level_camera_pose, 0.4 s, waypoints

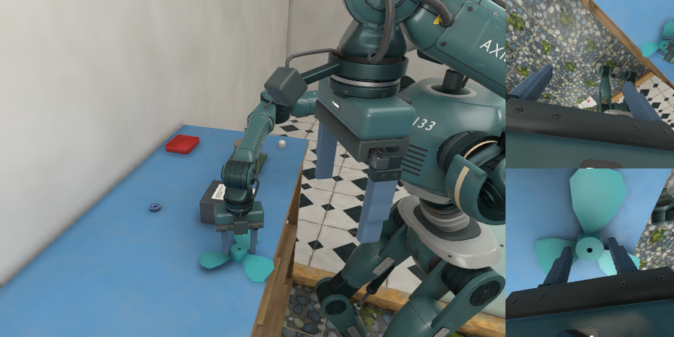R -26 603 668, 0 100 0, 99 0 13, 56. L 104 220 329, 0 100 0, -19 0 98, 110. Base. Camera 635, 1 49 87, 100 -1 0
R494651417500600500599500513056 L526555332500600500481500598110 B500500500

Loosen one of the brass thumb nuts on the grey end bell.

R493631425500600500596500472056
